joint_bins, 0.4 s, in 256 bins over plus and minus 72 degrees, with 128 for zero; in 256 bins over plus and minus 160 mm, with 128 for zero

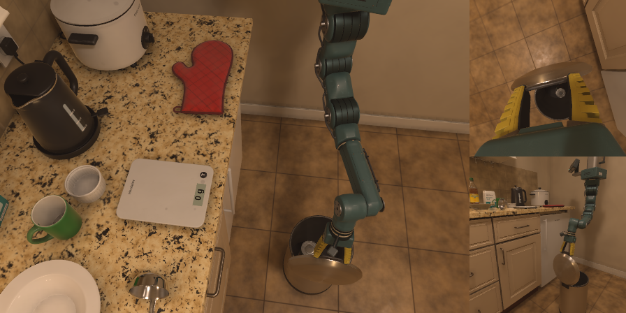R joints -117 1 50 38 -7 -71 22, -155 494 600, -4 33 -94, 99 11 0, 69. Torso joints 119. Base. Camera -11 879 1760, 20 -47 -86, -94 -33 -3

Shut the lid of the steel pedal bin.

118 84 142 158 123 130 139 164 128 128 128 128
